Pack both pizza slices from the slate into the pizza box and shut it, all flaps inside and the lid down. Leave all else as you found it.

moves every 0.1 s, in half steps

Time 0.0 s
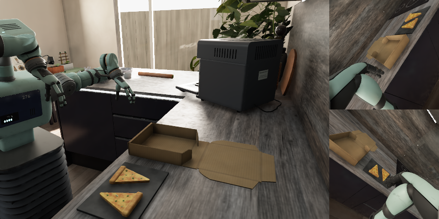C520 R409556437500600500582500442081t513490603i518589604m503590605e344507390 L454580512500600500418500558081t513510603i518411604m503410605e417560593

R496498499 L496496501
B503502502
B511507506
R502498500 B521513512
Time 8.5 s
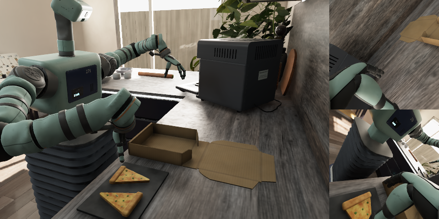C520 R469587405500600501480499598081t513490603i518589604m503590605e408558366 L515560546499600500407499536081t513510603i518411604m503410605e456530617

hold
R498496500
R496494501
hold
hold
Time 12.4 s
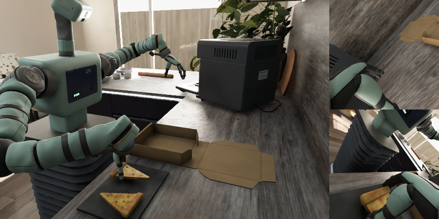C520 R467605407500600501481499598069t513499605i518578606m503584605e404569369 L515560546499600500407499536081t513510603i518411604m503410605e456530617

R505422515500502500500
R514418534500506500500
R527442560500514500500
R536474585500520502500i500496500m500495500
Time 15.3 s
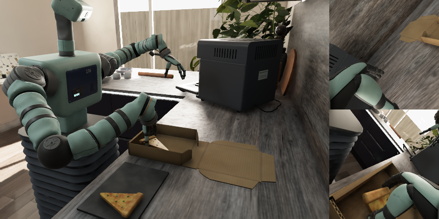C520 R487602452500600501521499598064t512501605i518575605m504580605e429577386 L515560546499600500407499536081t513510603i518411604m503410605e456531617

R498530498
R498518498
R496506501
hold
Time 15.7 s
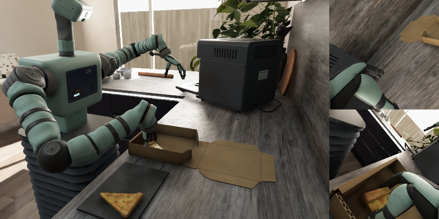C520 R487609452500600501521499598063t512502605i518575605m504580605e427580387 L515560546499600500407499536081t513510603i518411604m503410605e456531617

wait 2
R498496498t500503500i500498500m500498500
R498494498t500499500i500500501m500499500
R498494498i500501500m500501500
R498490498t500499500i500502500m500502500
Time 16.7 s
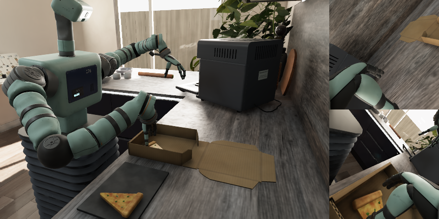C520 R487598452500600501521499598074t512497605i518581605m503585605e430573385 L515560546499600500407499536081t513510603i518411604m503410605e456531617

R494430454500510500500i500508499
R489456421500516500500m500502500
R486478403502520500500e443486456
R485492397500522500500e436494461
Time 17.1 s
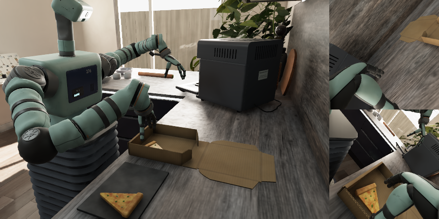C520 R486588437501600501532498595081t512490603i518589604m503590605e422566375 L515560546499600500407499536081t513510603i518411604m503410605e456531617

R485498395498522500500e437492465
R485498397500522500500
R485498397500522500500
R485498399498520500500
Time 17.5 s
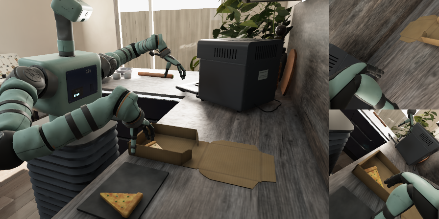C520 R483588413501600502547498588081t512490603i518589604m503590605e408564368 L515560546499600500407499536081t513510603i518411604m503410605e456531617

R487498397498520500500
R487498397500522500500
R485498399498522500500
R486502401498522500500
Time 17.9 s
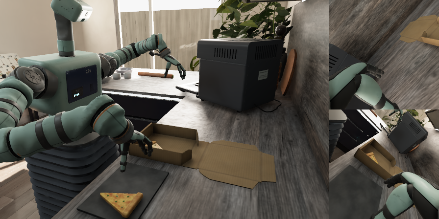C520 R481588390501600501561498579081t512490603i518589604m503590605e398560364 L515560546499600500407499536081t513510603i518411604m503410605e456531617

R488522413498524500500
R489542431498524500500
R495544460500518500500
R497538486500512500500e493528507
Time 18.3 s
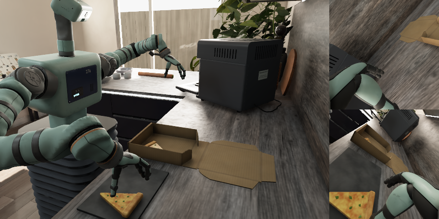C520 R479595375501600501573498568081t512490603i518589604m503590605e392562364 L515560546499600500407499536081t513510603i518411604m503410605e456531617

R498522498
hold
hold
hold
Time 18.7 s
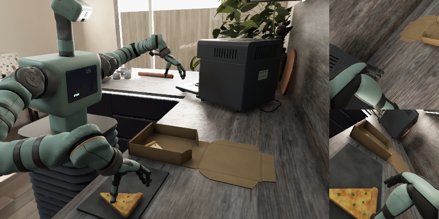C520 R479599374501600501575499566081t512490603i518589604m503590605e391565365 L515560546499600500407499536081t513510603i518411604m503410605e456531617

hold
hold
R498498502
R499496504
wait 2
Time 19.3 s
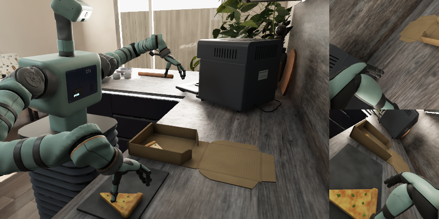C520 R479598375501600501575499566081t512490603i518589604m503590605e392565365 L515560546499600500407499536081t513510603i518411604m503410605e456531617

R498498500
hold
R496510503
R493530505
R491540506498498500500
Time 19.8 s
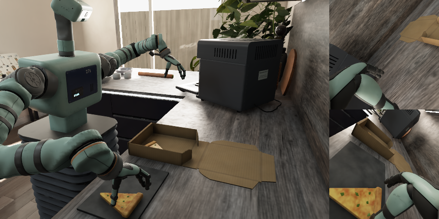C520 R479602375501600501575499566081t512490603i518589604m503590605e391567365 L515560546499600500407499536081t513510603i518411604m503410605e456531617

R494540503
R496530501500500500500
hold
hold
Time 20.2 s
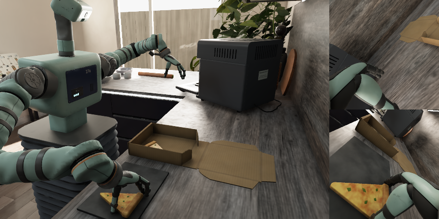C520 R478608375501600501575499567081t512490603i518589604m503590605e390570366 L515560546499600500407499536081t513510603i518411604m503410605e456531617

L498498500
hold
Rt500510501i500495501m500494500
R498500500t500515501i500489501m500488500
Rt500515501i500488501m500487501
Rt500500501i500500501m500486500
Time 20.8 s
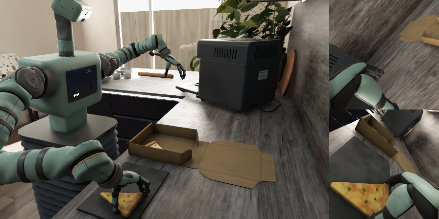C520 R478608376501600501575499567075t512497604i518584605m503585605e390570367 L515560546499600500407499536081t513510603i518411604m503410605e456530617

Rt500505501i499496501m500499501
Rt501510501i499493501
Rt501513501i499490501
R498504498i499493500
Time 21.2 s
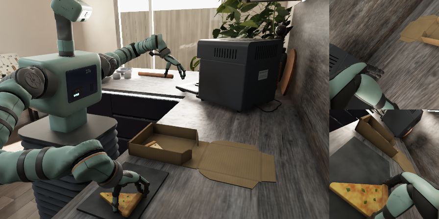C520 R478608376501600501575499567074t512496604i518584606m503582605e390570367 L515560546499600500407499536081t513510603i518411604m503410605e456530617

Rt501511501
Rt500511501i499494500m500501500
R498504500m500499500
hold
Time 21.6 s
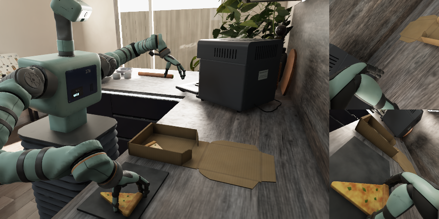C520 R478608375501600500575499567072t512498604i518582605m503584605e390570367 L515560546499600500407499536081t513510603i518411604m503410605e456530617

hold
R498500500t501510501i500495501m501497501
R498494498
R498486498
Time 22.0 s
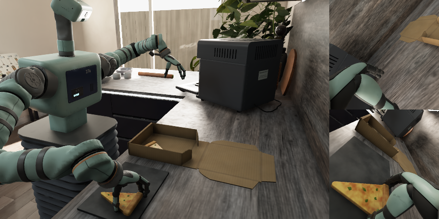C520 R478608375501600500575499567070t512500605i518582605m504583605e390570366 L515560546499600500407499536081t513510603i518411604m503410605e456530617

R498476500i499493501m500497500
R498458502
R499440504
R503424514
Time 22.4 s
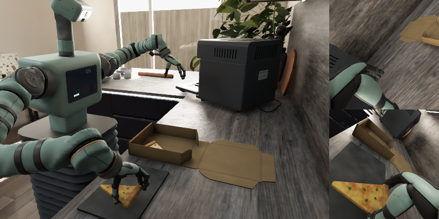C520 R478602375501600500575499566069t512500605i518581606m503582605e391565365 L515560546499600500407499536081t513510603i518411604m503410605e456531617

R509418529
R520442555500502500500
R531470580
R535486591
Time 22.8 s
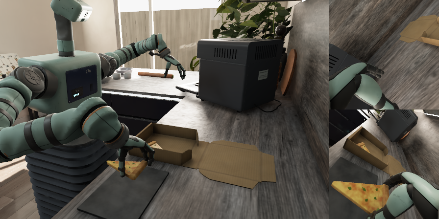C520 R483588387500600500575500566068t512501605i518581606m503582605e396559364 L515560546499600500407499536081t513510603i518411604m503410605e456530617

R536494593502502500500
R534498593
R534498593500502498500
R536496593e564518527
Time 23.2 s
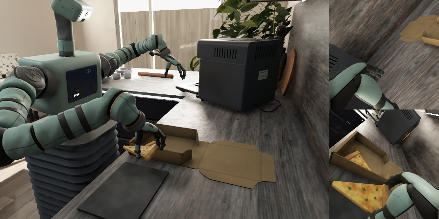C520 R491588408500600500576500565067t512501605i518580606m503582605e408561367 L515560546499600500407499536081t513510603i518411604m503410605e456531617

R536496593502502500500
R533498591
R533498591
R533496591500502498500
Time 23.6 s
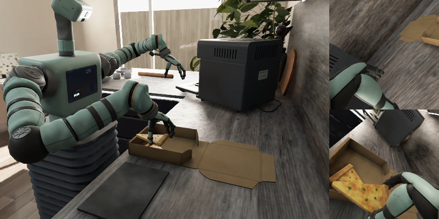C520 R499588429500600500577500564067t513501605i518580606m503582605e423564375 L515560546499600500407499536081t513510603i518411604m503410605e456530617

R533496591
R535496591e567508555
R535498589502502500500
R529510582t499507500m500498500
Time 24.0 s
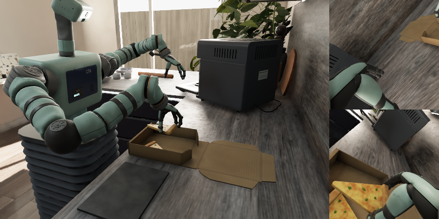C520 R507588450500600500578500563067t513502605i518580606m503582605e438564387 L515560546499600500407499536081t513510603i518411604m503410605e456531617

R525522569500502498500
R514530540500502498500
R502532512
R498520498i500494500m501498500
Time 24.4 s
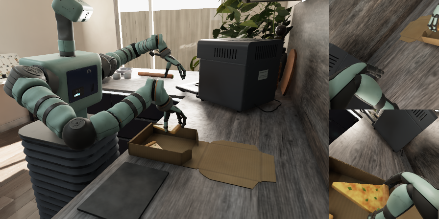C520 R511594460500600500579500562066t511502605i518580606m503581605e442568394 L515560546499600500407499536081t513510603i518411604m503410605e456531617

hold
hold
hold
R498518500t501508500m500498500
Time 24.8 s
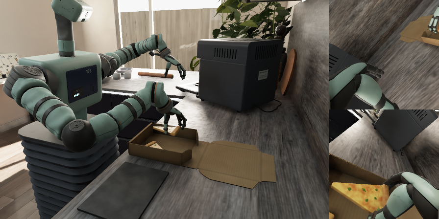C520 R511595460501600500579499562065t511502605i518579605m504581605e442568394 L515560546499600500407499536081t513510603i518411604m503410605e456531617

R496538499
R495544497
R495544497502502500500i500493501m500497501
R498536498
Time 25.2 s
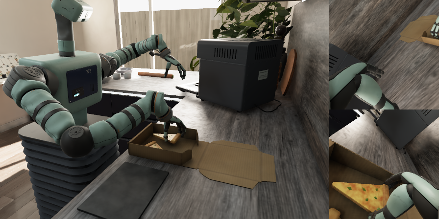C520 R511605460500600501579499561064t512503604i518579605m504580605e440574395 L515560546499600500407499536081t513510603i518411604m503410605e456531617

R498524500
R496512501
hold
hold
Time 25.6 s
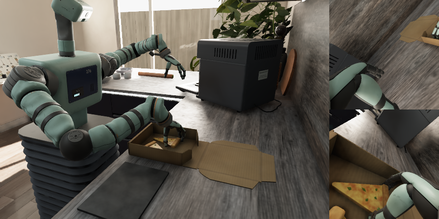C520 R511609460501600501579499561064t512503604i519579606m503579606e439576396 L515560546499600500407499536081t513510603i518411604m503410605e456531617

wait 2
R497498496
hold
Rt502507500i499494500
hold
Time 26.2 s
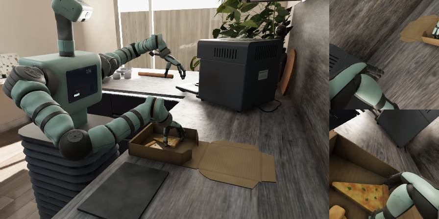C520 R510609460501600501579499561063t512503604i518579605m504580606e438576396 L515560546499600500407499536081t513510603i518411604m503410605e456531617

hold
hold
Rt500504501i499497501m500499500
R498496498t499500500i500500501m500500501
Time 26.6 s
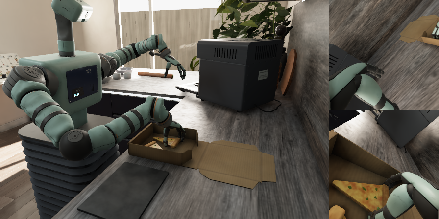C520 R510609460501600501579499561064t513503604i518579605m504580606e438576396 L515560546499600500407499536081t513510603i518411604m503410605e456531617

R498494498t500499500i500501500m500501500
R498488498t500498500i500501500m500502500
R498468498t500498500i500502500m500503500
R496448499t500497500i500503500m500504500
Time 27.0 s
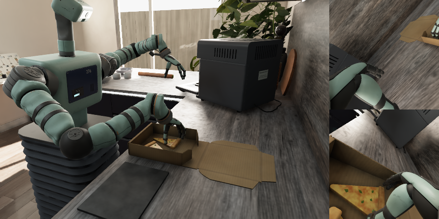C520 R510604460501600501579499561069t513500604i518582606m504582606e439575395 L515560546499600500407499536081t513510603i518411604m503410605e456531617

R496436501t500490499i500507499m500508500
R498434498
R498458498m500503499e508482501
R498484500t500498500
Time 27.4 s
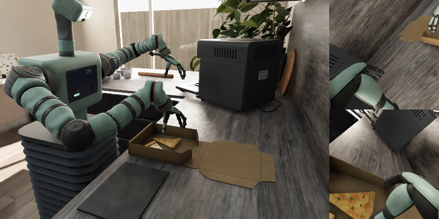C520 R510594460501600501579499561081t513491604i518588605m504588606e442568394 L515560546499600500407499536081t513510603i518411604m503410605e456531617

hold
R498498498
Ri499499500
L502494502500500498500
L514488510497504494500
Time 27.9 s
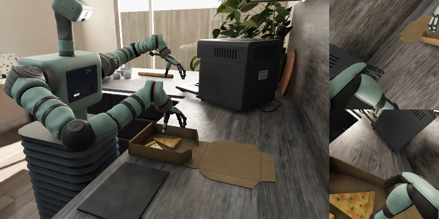C520 R510594460501600501579499561081t513491604i518587605m504588605e442568394 L515560546500600500407500536081t513510603i518411604m503410605e456531617

L532480520492508491500e499534506
L551478533488510490500e507554503
Re503502504 L565480543485514486500e512574500
L576488547484520481500e519590490
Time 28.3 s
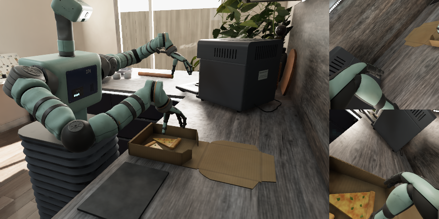C520 R510594460501600501579499561081t513491604i517587605m504588605e442569394 L524556552505600493410508542081t513510603i518411604m503410605e457543618

L588504545483526477500e530602476
L595524531483530475500e545608457
L601546506484534470500e557610435
L604564467486540468500e569604412
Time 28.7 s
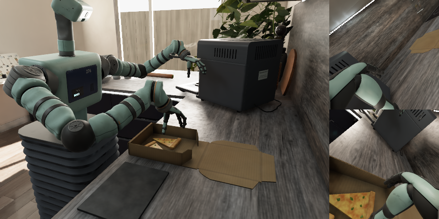C520 R510594460501600501579499561081t513491604i517587605m504588605e442569394 L545560560519595477424529558081t513510603i518411604m503410605e466566609

L601576420488544466500e577590388
L592578373491548461500
L574570330494550458500
L552556297496548458500
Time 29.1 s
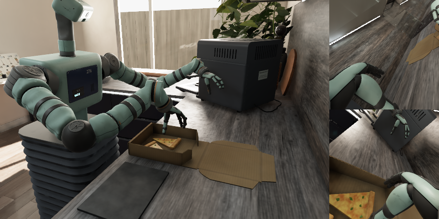C520 R511594460501600501579499561081t513491604i517587605m504588605e442569394 L568577539531586459460551576081t513510603i518411604m503410605e484581581

L527536283500548457500
L503520286502546457500e544488362
L484508302503540459500e528478379
L473500334502534465500e518476397
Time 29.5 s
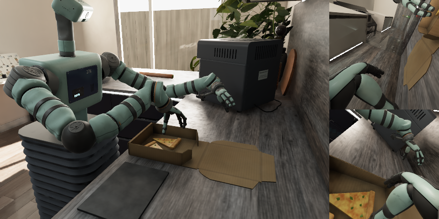C520 R511594460501600501579499561081t513491604i517587605m504588605e442569394 L574585492539574446507556582081t513510603i518411604m503410605e494580551

L470494373501526471500e511476419
L474494415501518482500
L484494458500510490500
L492496487
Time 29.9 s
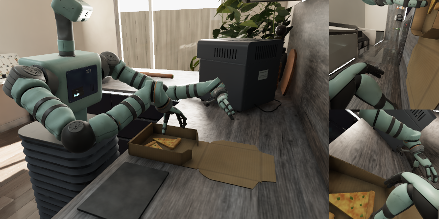C520 R510594459501600501579499561081t513491604i517587605m504588605e442568394 L570585466542568439531552579081t513510603i518411604m503410605e495576538

hold
hold
hold
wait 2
L494494501
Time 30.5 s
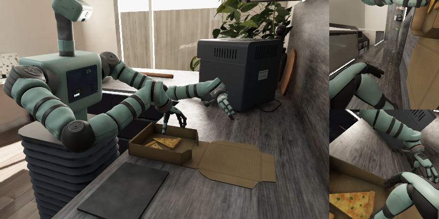C520 R510594460501600501579499561081t513491604i517587605m504588605e442568394 L570584466542567439532552579081t513510603i518411604m503410605e495577538

L494492503
hold
L496496501
hold
hold
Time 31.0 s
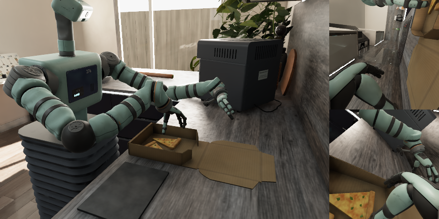C520 R510594460501600501579499561081t513491604i517587605m504588605e442568394 L569584466542567439532552579081t513510603i518411604m503410605e495577539

R499488504497490496500t500505501i500492501m500494500 L502508498502500500500t500495501i500505501m500506500
R501482508497482494500t500510501i500486501m500489500 L507520495t500489501i500511501m500511500
R505486515495480495500t500513500i500486500m500488500 L513528494t500489501i500512501m500512500
R508492521495478495500t500511500i500489500m500488500 L515534493t500488500i500512500m500512500
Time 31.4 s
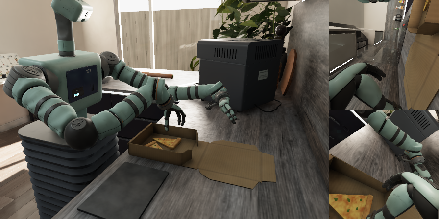C520 R512592462504600498570498571060t513502605i517573605m504577605e443567396 L572590465542568439532551579066t513500605i518422606m504421605e496575536

R513496524495478495500t500510500i500489500m500488500 L511530494t500489500i500511500m500512500
R511498526495478493500t500512500i500488500m500488500 L505520495t500488500i500511500m500512500
R511498524495478493500t500512500i500488500m500488500 L500508498t500496500i500501500m500501500
R511496524495478495500t500511500i500495500m500489500 Lt501487499i500507499m500504499
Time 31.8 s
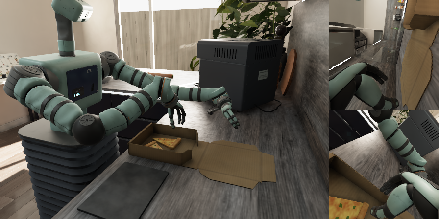C520 R515592468509599495557499582034t513515605i517560605m504562605e447566401 L574594464542568439532551579046t513490605i518432606m504431605e497570532

R511496526495478495500t500509500i500495500m500495500 Lt500497500i500504500m500504500
R513498524495478493500t500503500m500496500 Lt500497500i500505500m500505500
R510500523497476492500i500499500m500499500 Lt500499500i500502500m500501500
R508504521497478494500t500505498i500495499m500496499 Lt500486497i500509498m500503499
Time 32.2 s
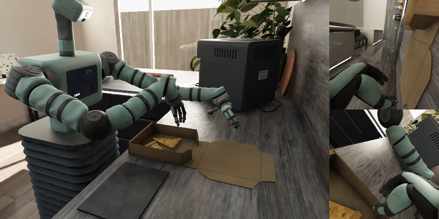C520 R518592473515599494541499591025t513520605i517557605m504557605e450566407 L574594464542568439532551580036t513484604i518437605m504435605e497570532

R506512513497486496500t500502500i501500500m500499500 Lt499500500i500501500m500501500
R502518510 Li500498500
R499512504500498498500i500502500 Lt500507501
R498502500
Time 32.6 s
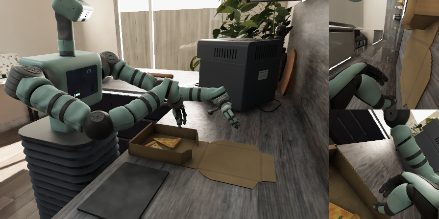C520 R519596475516598494537500593022t513522605i518557605m504556605e451567409 L574594464542568439532551580035t512484604i518437605m504436605e497570532

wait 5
L494494499
hold
hold
R496514499t500504500i500498500m500497500
R496530499500502500500t500506500i500496500m500495500 L494496501
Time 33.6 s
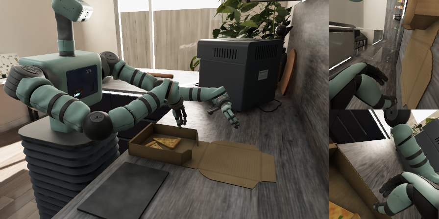C520 R519597475516598494537500593021t513522605i517557605m504556605e451568410 L574594464542568439532551580036t513485604i518437605m504436605e497570532

R496532501t500506500m500495500
R498528498t500506500i500496500m500495500
R498514498t500506500i500496500m500495500
R496502501t500506500i500496500m500495500
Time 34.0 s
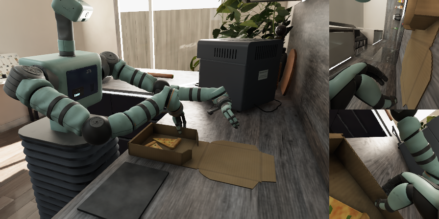C520 R519604475516598494538500593009t513530605i517552605m504550605e449572410 L574594464542568439532551580036t513485604i518437605m504436605e497571532

Rt500506500i500496500m500495500
Rt500506500i500496500m500495500
Rt500501499i500495500m500495500
Ri500495500m500499499
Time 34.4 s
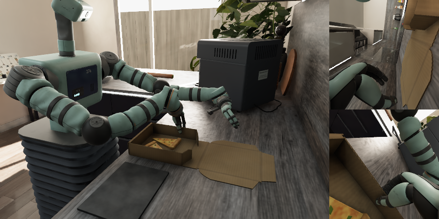C520 R519604475516598494537500593001t513533606i517547605m504546606e449572410 L574594464542568439532551580036t513485604i518437605m504436605e497571532

Ri500495500
Rt501508498i500499499m500497498
Rt501513497i500497498m500495499
Rt502518494i500494496m500494498
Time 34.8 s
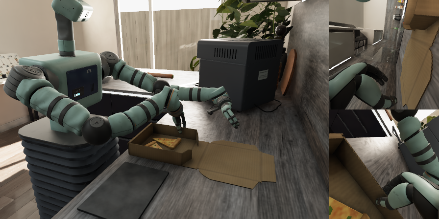C520 R519604475516598494537500593000t513533605i518545605m503545606e449572410 L574594464542568439532551580036t513485604i518437605m504436605e497571532

Ri499493497
Ri499492497m501493497
Rt501515494
hold
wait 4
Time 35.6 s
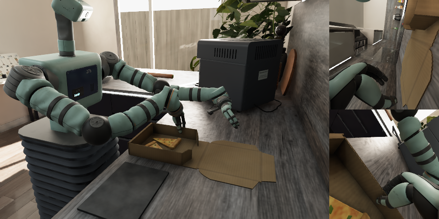C520 R519604475516598494537500593000t513534605i517545605m504545606e449572410 L574594464542568439532551580036t513485604i518437605m504436605e497571532

R496488499504500497500
R495480497508500497500
R494470491513500495500
R494464489517500493500
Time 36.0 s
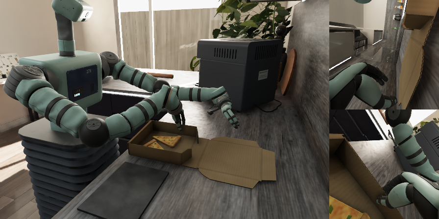C520 R519599474519598501537492592000t513535605i517545605m504545606e448572408 L574594464542568439532551580036t513485604i518437605m504436605e497571532

R492466489517500493500
R492468489515500493500
R495478493509500496500
R497488496504500499500
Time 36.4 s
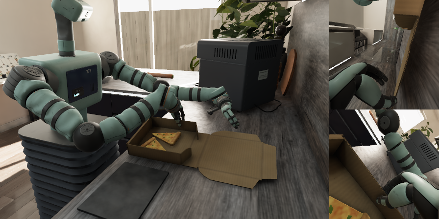C520 R518594472523597510537482591000t513535605i517545605m504545606e445574404 L574594464542568439532551580036t513485604i518437605m504436605e497571532

R498492498502500500500
hold
R496496501
hold
L494498499
L493510495499500496500
